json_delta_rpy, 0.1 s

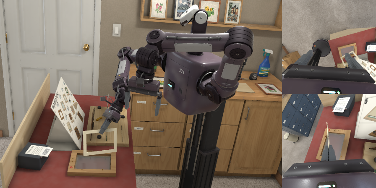R 440 -163 172, 64 22 -74, -5 -94 -33, 1. L 423 181 470, 0 0 -100, 70 -71 0, 110. Base. Camera 985 1108 1020, -47 -78 -41, -88 47 9

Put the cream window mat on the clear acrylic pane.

{"right": {"position": {"x": 11.3, "y": 9.2, "z": -3.9}, "rotation": {"roll": 1.2, "pitch": 0.6, "yaw": -4.0}, "grip": 0.00}}
